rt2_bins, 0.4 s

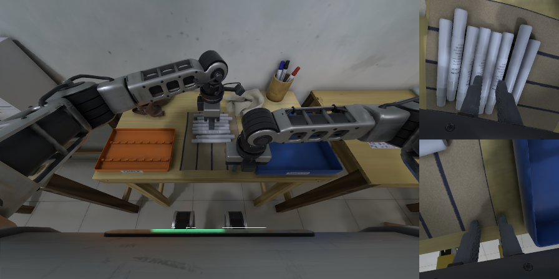R 288 -99 13, 0 0 -100, -1 -100 0, 26. L 447 -8 46, 0 0 -100, -100 1 0, 21. Base. Head 0 56. Camera 110 0 441, 56 0 -83, 0 -100 0

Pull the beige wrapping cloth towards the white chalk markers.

0 128 128 128 128 128 128 194 128 128 128 128 128 128 207 128 128 128 128 128
